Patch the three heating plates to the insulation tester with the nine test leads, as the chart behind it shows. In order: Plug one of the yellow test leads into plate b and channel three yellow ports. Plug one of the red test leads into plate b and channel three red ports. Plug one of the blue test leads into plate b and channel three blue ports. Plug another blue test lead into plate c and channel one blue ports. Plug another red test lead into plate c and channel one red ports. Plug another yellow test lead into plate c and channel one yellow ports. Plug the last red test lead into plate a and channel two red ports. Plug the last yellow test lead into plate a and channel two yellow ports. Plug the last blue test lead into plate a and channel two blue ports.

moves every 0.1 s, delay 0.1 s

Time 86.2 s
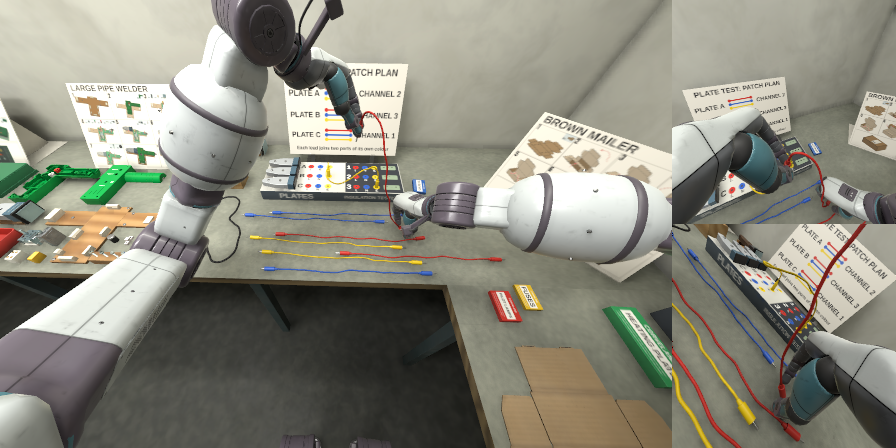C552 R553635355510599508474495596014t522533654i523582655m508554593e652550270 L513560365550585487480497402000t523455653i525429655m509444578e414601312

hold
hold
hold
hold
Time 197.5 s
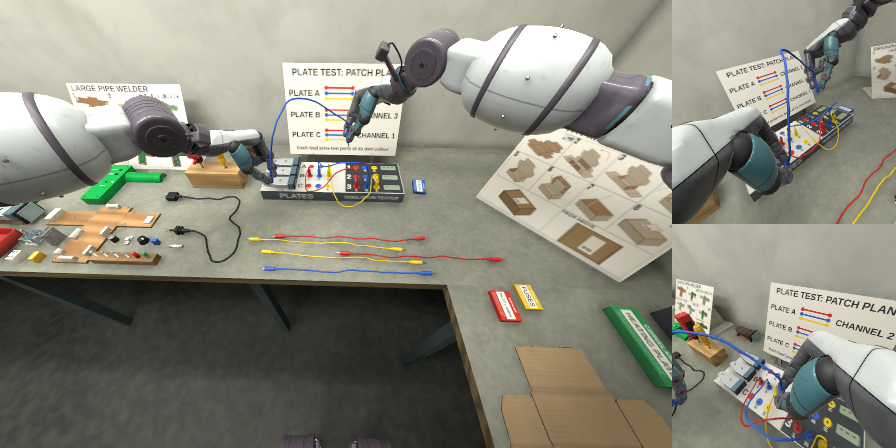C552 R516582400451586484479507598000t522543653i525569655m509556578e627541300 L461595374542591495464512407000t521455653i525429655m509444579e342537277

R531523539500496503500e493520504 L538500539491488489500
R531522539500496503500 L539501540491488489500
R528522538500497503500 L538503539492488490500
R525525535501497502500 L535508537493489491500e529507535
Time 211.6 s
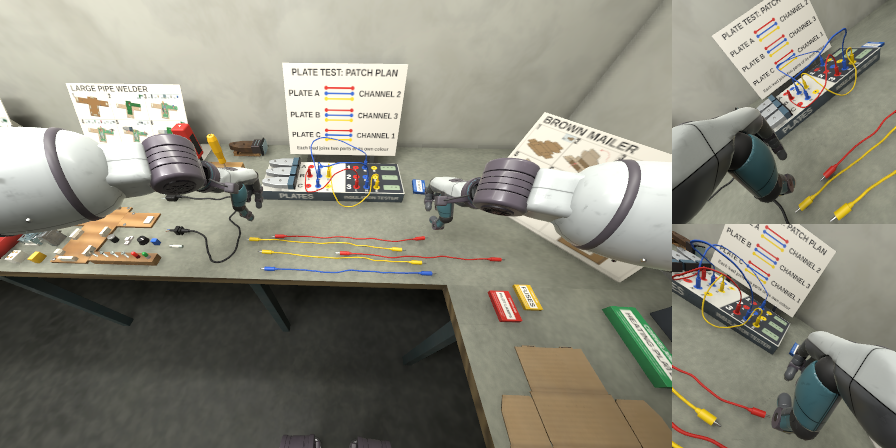C552 R570623351499600506504494600009t524536632i526578634m509554591e661548252 L444619357503600497474498404014t521466653i523418655m509445593e339538273

R503522490501502496500t500500501i500503501m500500502 L497514495500501504500e500504501
R502512495 L498508497e500501501
R501506497i500502501
hold
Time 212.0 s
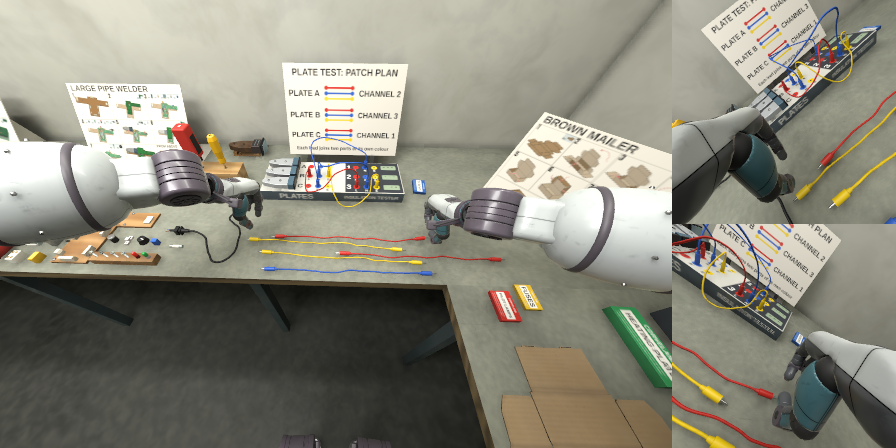C552 R571630347504600507506493600010t524536633i526580635m509554593e661550252 L442624355499600497473497404014t521466653i523418655m509445593e339539273

hold
hold
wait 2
R500501501 L500500501
hold
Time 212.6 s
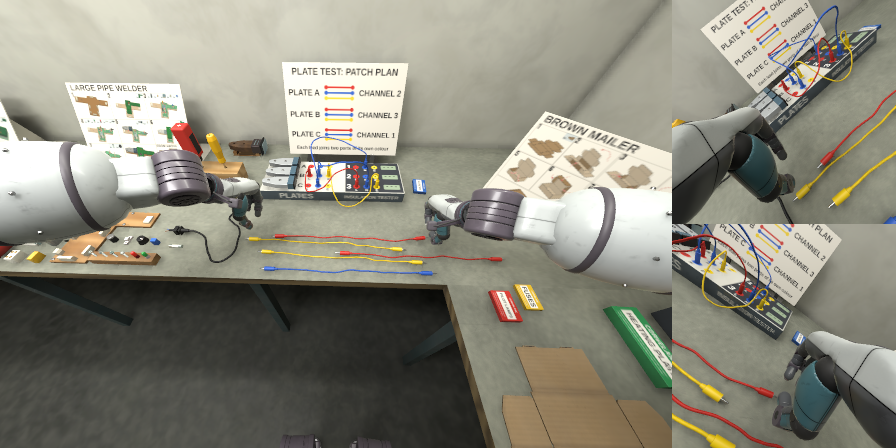C552 R571630348504600507506493600011t524536633i526581635m509554593e660550253 L442623356498600498473497404014t521466653i523418655m509445593e339539273

hold
hold
R498508501500495500500
R495516501500490500500
R493523501500487500500
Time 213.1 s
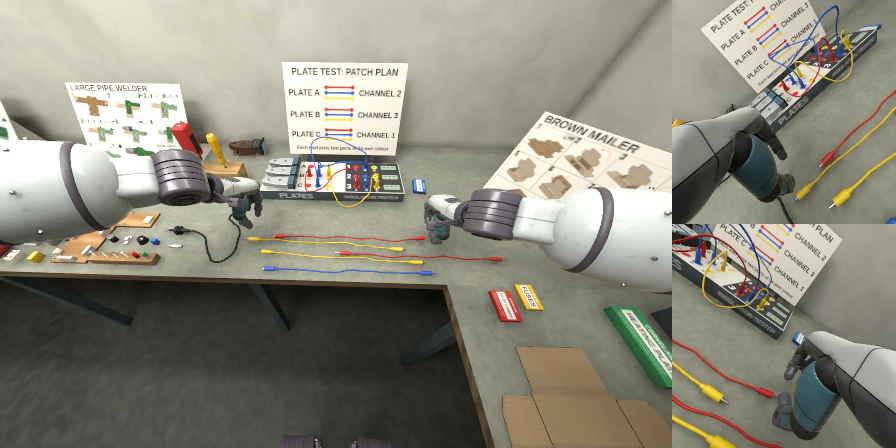C552 R571632348504600507502493600011t524536633i526581635m509554593e660551253 L442623356498600498473497404014t521466653i523418655m509445593e339539273

R492523502500487500500
R495523501500491500500e498504503
R498520500
R500512500
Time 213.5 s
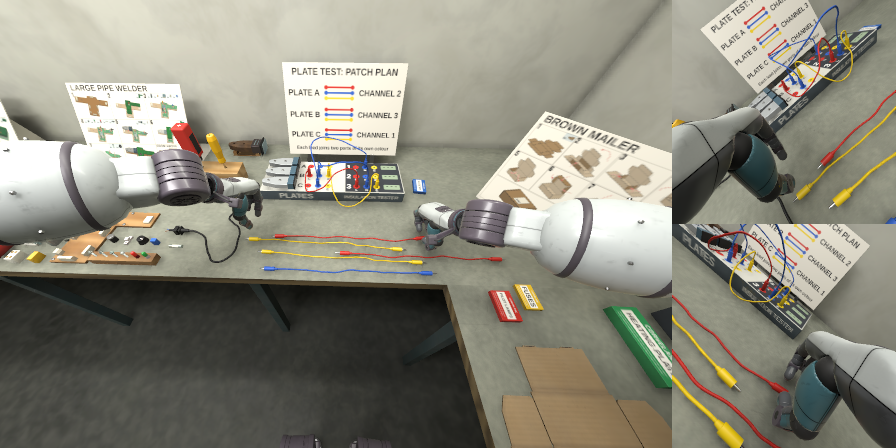C552 R568641349504600507487493599011t524536633i526581635m509554593e659554254 L442623356498600498473497404014t521466653i523418655m509445593e339539273

L500501500
Rt500499501
Ri499500500
hold
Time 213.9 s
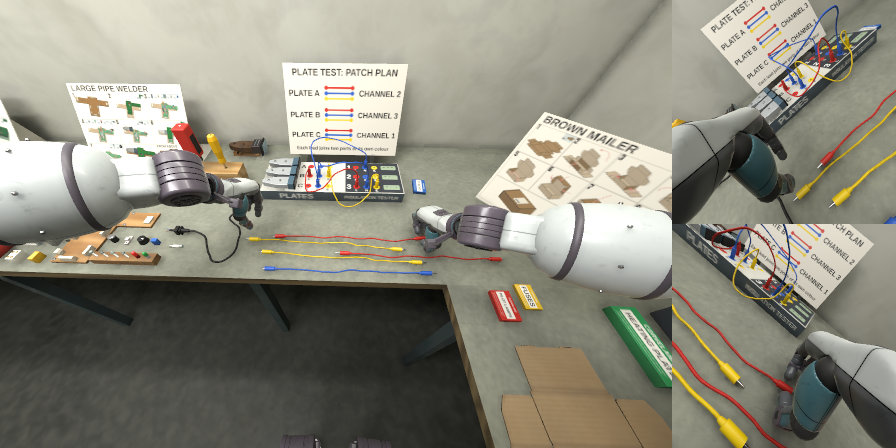C552 R568643349503600508487493599010t524537632i526581635m509554593e660554254 L442624356498600498473497404014t521466653i523418655m509445593e339539274

Rt500503501i500497500
Rt500504501i500496500
Ri500496501
Ri501496501
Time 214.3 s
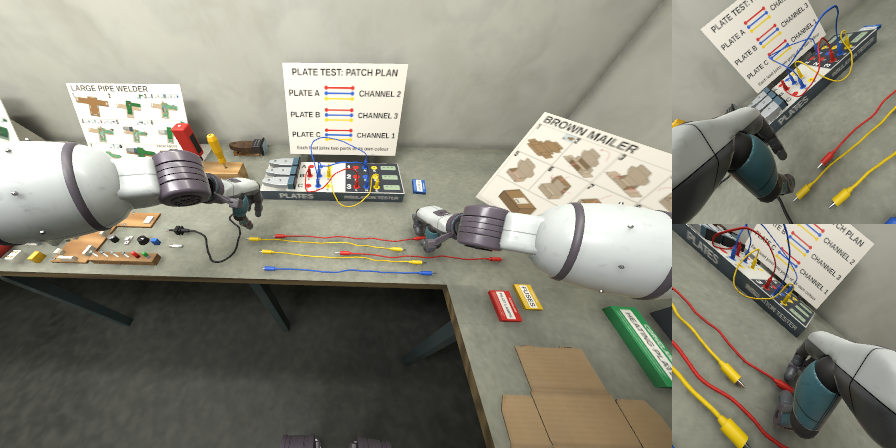C552 R568643349503600507487493599006t524540633i526577635m509554593e660554254 L442624356498600498473497404014t521466653i523418655m509445593e339539274

Ri501496501
Rt501502500i501495500
R500504499t500503500i500495500
Ri500495500
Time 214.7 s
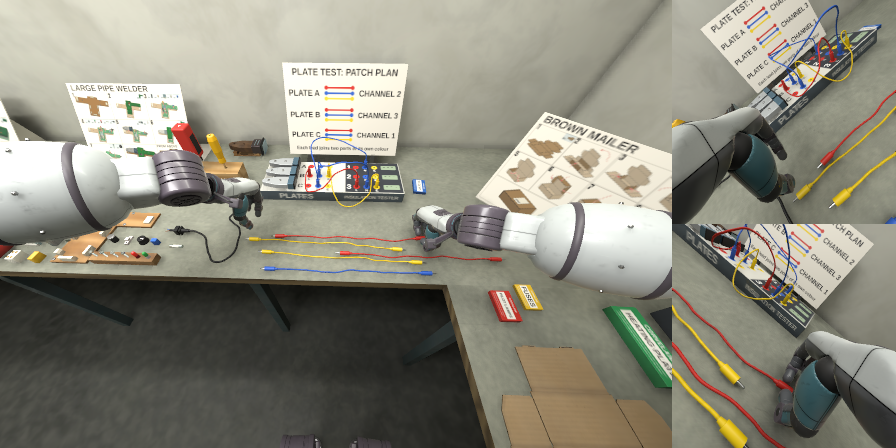C552 R568643349503600508487493599000t524542633i527571635m509554593e660554254 L442624356498600498473497404014t521466653i523418655m509445593e339539274

Rt500503501i500496501
Rt501501500i500499500m500500499
Rt501506497i501495497m500500497
Rt502511494i502490494m500499496
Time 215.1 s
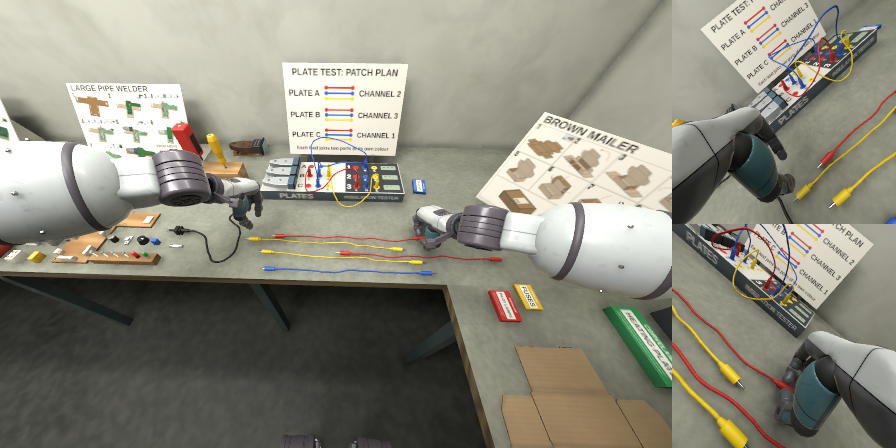C552 R568643349503600508487493599000t524543632i527570635m509554592e660554254 L442624356498600498473497404014t521466653i523418655m509445593e340539274

Rt502511494i502489494m500500496
Rt502512496i502489495m500500496
Rm500500496
Rt502511496m500500496
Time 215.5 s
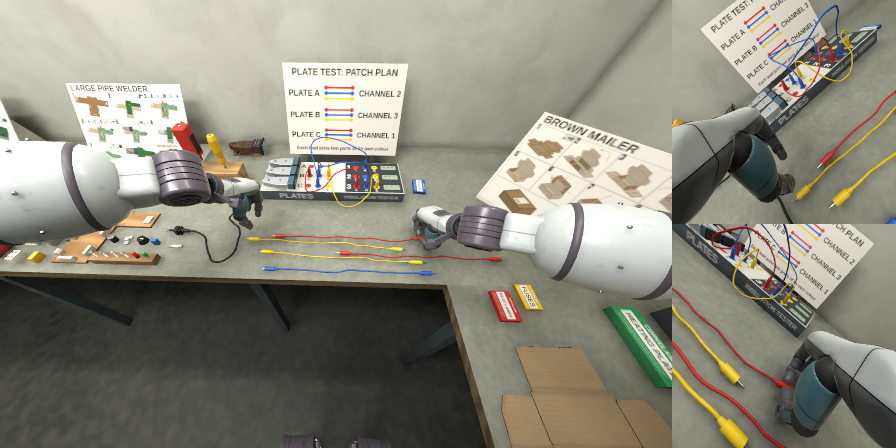C552 R568643349503600508487493599000t524545632i527569634m509554587e660554254 L442624356498600498473497404014t521466653i523418655m509445593e339539274

Rm500500496
R500501499
R499488499m500500496
R497472500 L500501500
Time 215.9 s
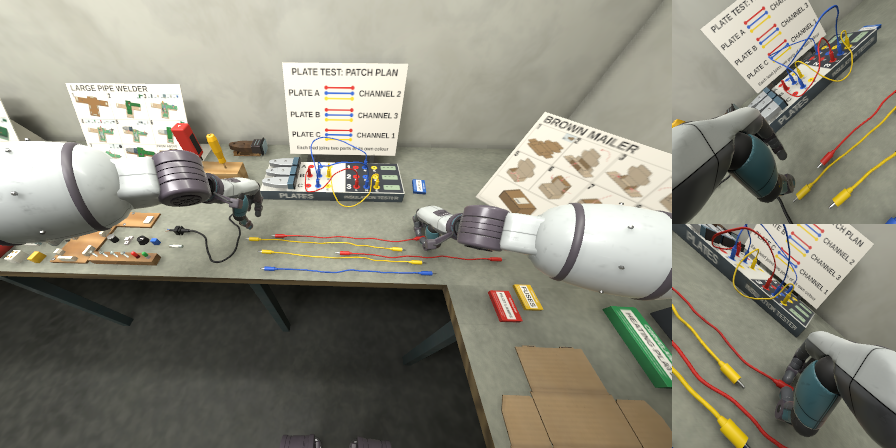C552 R568642348503600507487493599000t524545632i527569635m509554582e660554253 L442624356498600497473497404014t521466653i523418655m509445593e339539273

R488458502e500485505 L500501500
R478454503500502500500t502511495i502488494m500501498e494486516
R468455503500503500500e489487526 L500502500
R464457504499503500500
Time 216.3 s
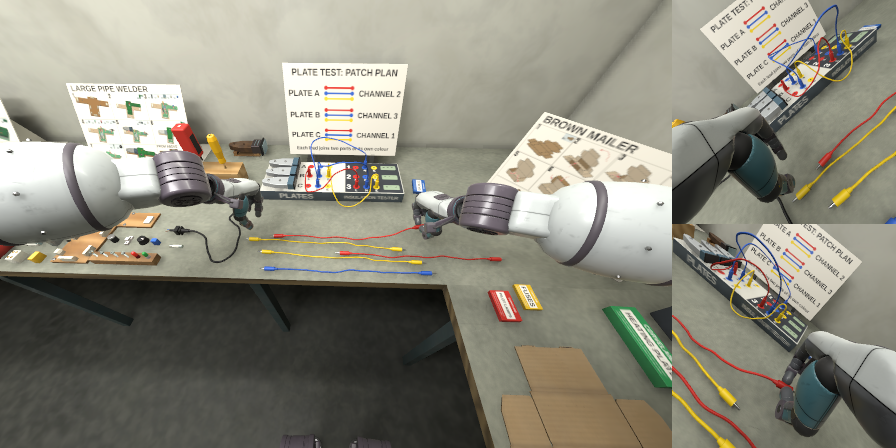C552 R560624350503600508490492599000t524545632i527569635m509555579e658549258 L442624356498600498473497404014t521466653i523418655m509445593e339539274

R463457504499503499500 L500502500
R463456504500503499500 L501501500
R463456504500503500500e478486536
R463457504500504500500e476483537 L500501500
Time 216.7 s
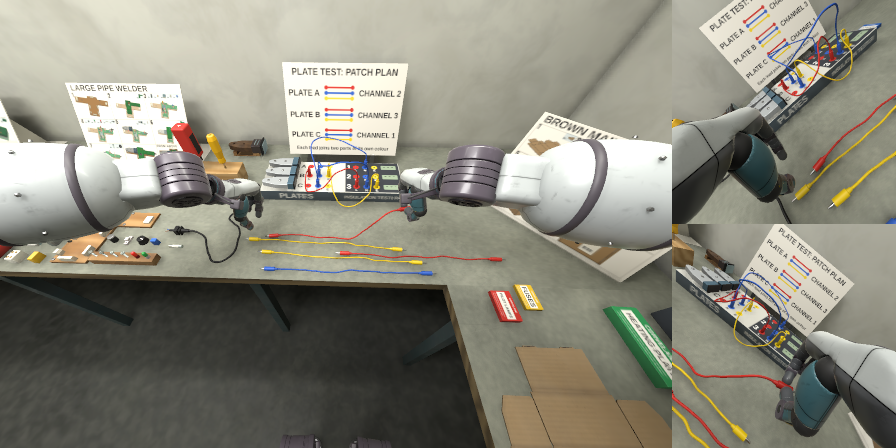C552 R544605352503600507494493600000t523545632i527569635m509555579e651544272 L442625356498600498473497404014t521466653i523418655m509445593e340539274

R463457504500504500500e472480538 L500501500
R463457504500503499500e471480537 L500502500
R463456504500503499500e469478536 L500502500
R463456504500503499500e467476535 L500501500
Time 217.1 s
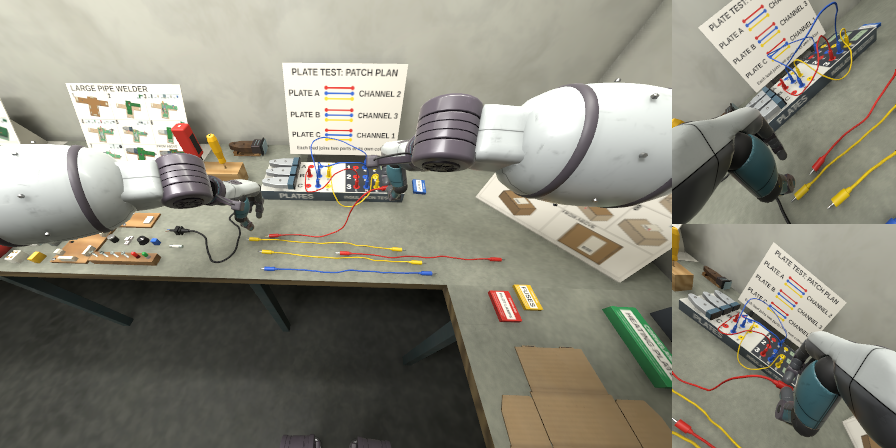C552 R531590353504600508499493600000t523545632i527569635m509555579e640536287 L442626356498600497473497404014t521466653i523418655m509445593e340539274

R463457504500504500500e466476533 L500502499
R463457504499503500500e464476531
R464457504500503500500e463474528 L500501500
R464458504500503499500 L501501500
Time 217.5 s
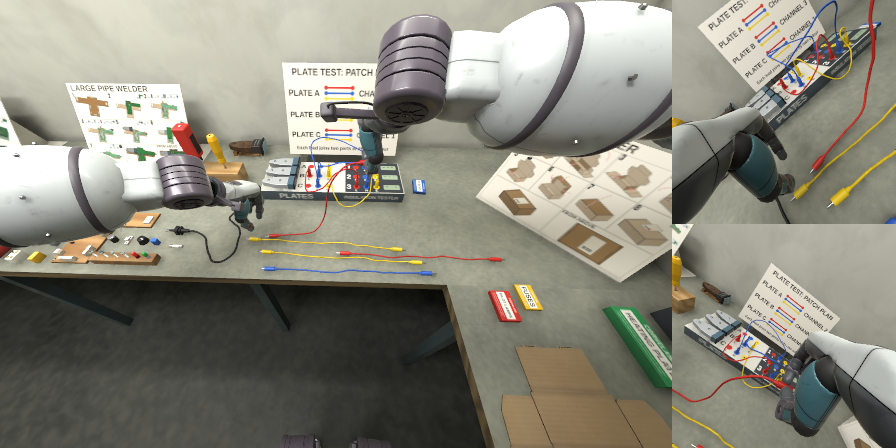C552 R516572355504600507503493600000t523545632i527569635m509555579e627526300 L442626356498600497473497404014t521466653i523418655m509445593e340540274

R466463503
R467470502500501500500 L500502499
R471475502500501500500 L500501500
R474478502e472484513 L500501500
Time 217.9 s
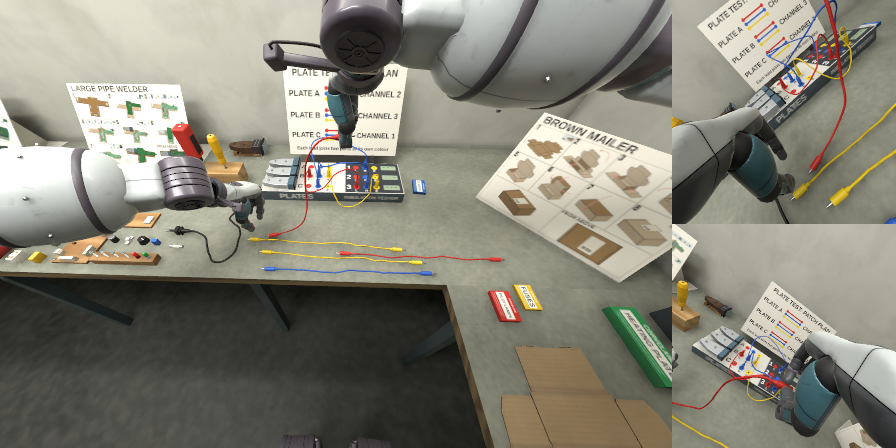C552 R503559356504600507506493600000t523545632i527569635m509555579e614519308 L443627356498600497473497404014t521466653i523418655m509445593e340540274

R479482501e478484509
R484484501 L500501500
R489485501 L501500500
R492488501
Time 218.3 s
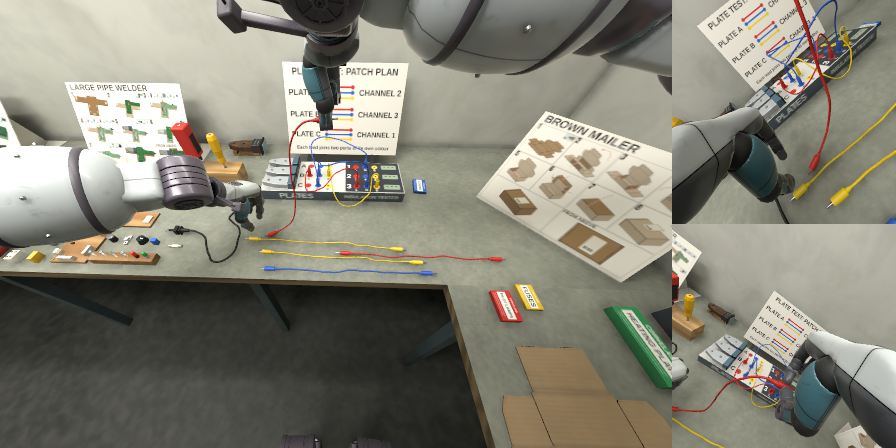C552 R496552357505600506506493600000t523545632i527569635m509555579e606513311 L443626356498600498473497404014t521466653i523418655m509445593e340540274

R495494500
hold
hold
R501500500
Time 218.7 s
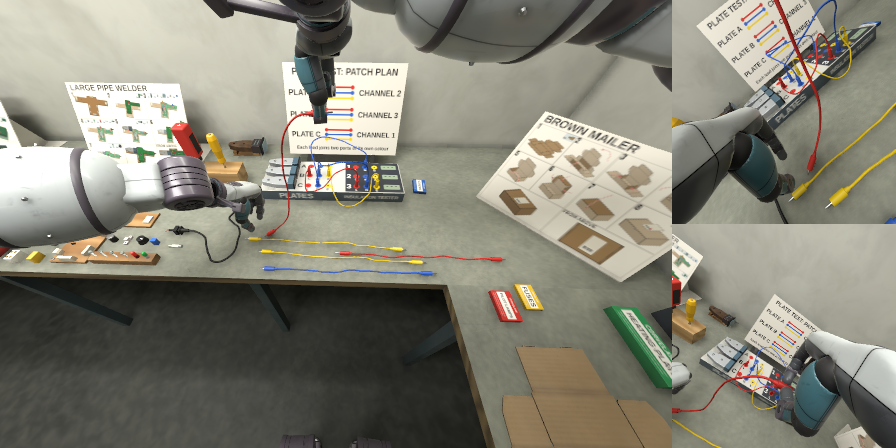C552 R495550357504600506506493600000t523545632i527569635m509555579e605512312 L443626355498600497473497404014t521466653i523418655m509445593e340540274

hold
hold
R500498500 L503503499500495502500
R500497500 L506506498500490503500
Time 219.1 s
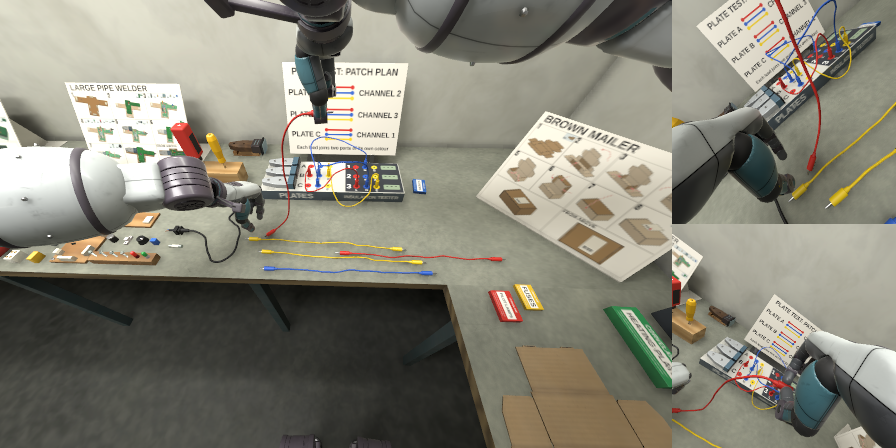C552 R495549357504600506506493600000t523545632i527569635m509555579e605512312 L443627355497600497477497403014t521466653i523418655m509445593e340540275

R500496500 L510509496499486505500
R501497501 L511509496498484506500
R500496501 L513509496498484506500
R500497500i503488492m500501500 L513509497499486505500
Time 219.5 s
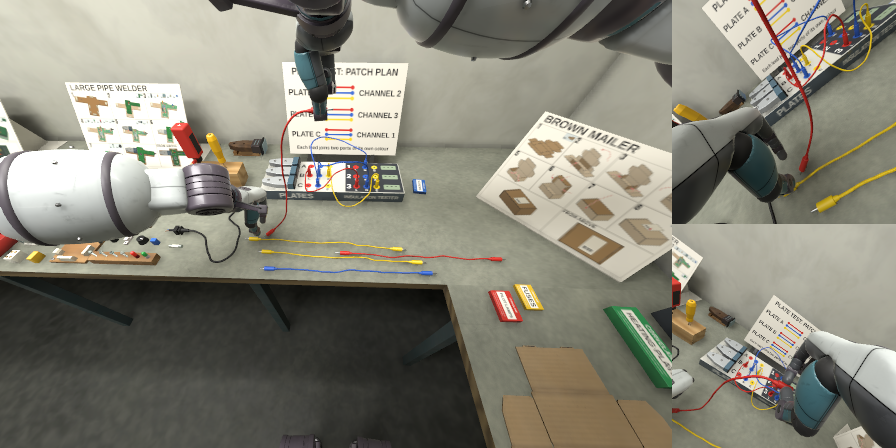C552 R495548357504600506506493600000t523545632i527569635m509555579e605511312 L447630354492600494496494400014t521466653i523418655m509445593e347543285

R500497500 L514510498500490504500e519505526
R500497500 L515511499500495502500e518504522
L511507499
hold
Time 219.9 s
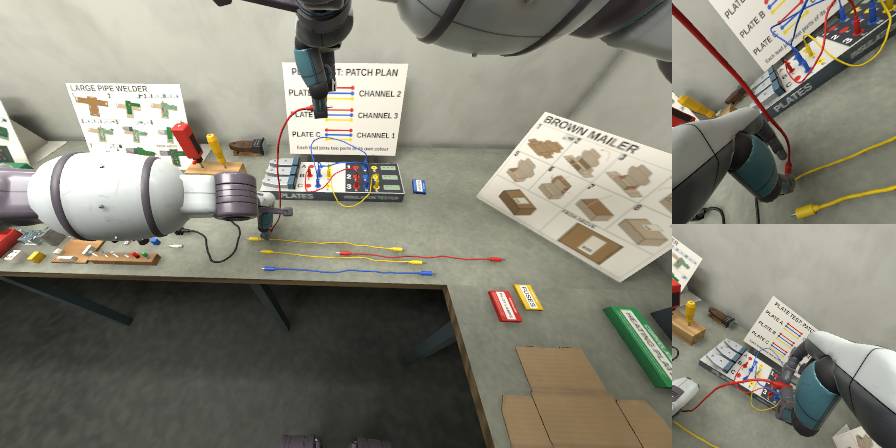C552 R495548357504600506506493600000t523545632i530569635m509556579e605511312 L452635353490599493505494400014t521466653i523418655m509445593e353545293

hold
hold
Rt504510496 L500500500
L500500500500501500500
